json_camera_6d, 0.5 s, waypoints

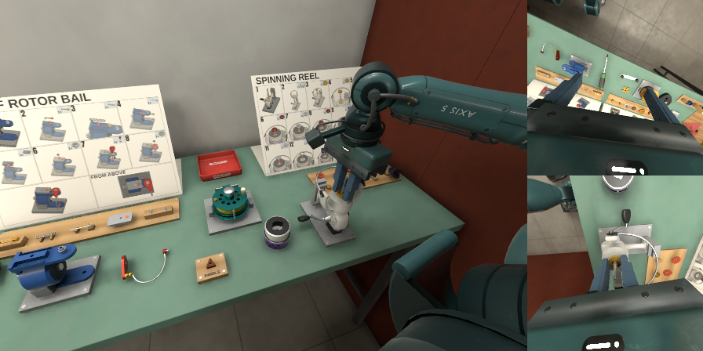R 165 30 467, 0 78 62, -45 -55 70, 20. L -489 41 88, 0 79 62, -88 30 -38, 110. Base. Head -29 38. Camera 441, 0 -79 -62
{"right": {"position": [0.165, 0.030, 0.467], "rotation": [-0.895, 0.277, -0.349, -0.446, -0.555, 0.703], "gripper": 0.020}, "left": {"position": [-0.489, 0.041, 0.088], "rotation": [0.483, 0.542, -0.688, -0.876, 0.298, -0.380], "gripper": 0.110}, "base": [0.000, 0.000, 0.000], "head": [-0.504, 0.667]}

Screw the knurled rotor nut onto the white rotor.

{"right": {"position": [0.165, 0.031, 0.467], "rotation": [-0.769, -0.396, 0.502, 0.640, -0.482, 0.598], "gripper": 0.012}, "left": {"position": [-0.489, 0.041, 0.088], "rotation": [0.483, 0.541, -0.688, -0.876, 0.299, -0.380], "gripper": 0.110}, "base": [0.000, 0.000, 0.000], "head": [-0.503, 0.667]}
